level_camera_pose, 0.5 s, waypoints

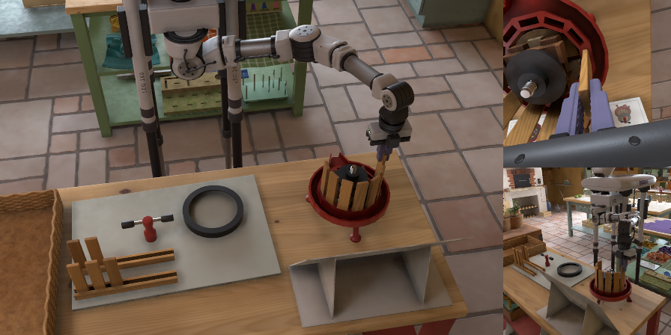R 379 1212 1140, 0 100 0, 99 0 17, 9. Base. Camera 1439, 0 74 67, 100 0 0
R595803535500600500599500517009 B500500500

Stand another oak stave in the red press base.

R595806535500600500599500517000
